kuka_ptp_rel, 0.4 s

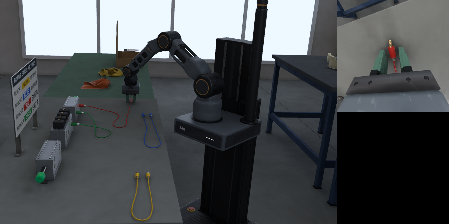R joints 86 49 83 -14 41 60, 65 -558 19, -15 -14 -98, -69 72 1, 30. Torso joints 508. Base. Camera 1536 1131 699, -69 -65 -32, -70 72 4

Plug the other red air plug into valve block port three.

PTP_REL {A1 0.08, A2 0.48, A3 -0.57, A4 0.37, A5 0.54, A6 -0.43}
GRIP(0.0)
